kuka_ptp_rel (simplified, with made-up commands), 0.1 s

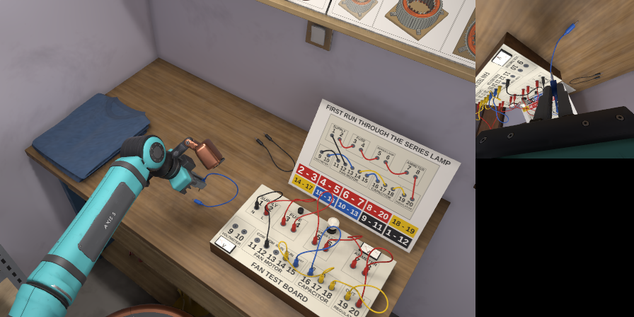R joints 15 -32 121 -26 65 50, 392 -184 197, 30 -50 -81, 86 51 1, 10. Camera -350 -359 1153, 66 6 -75, 9 -100 -1

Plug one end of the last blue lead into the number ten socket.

PTP_REL {A1 4.00, A2 -0.90, A3 2.00, A4 0.31, A5 -3.94, A6 -2.46}
GRIP(0.0)
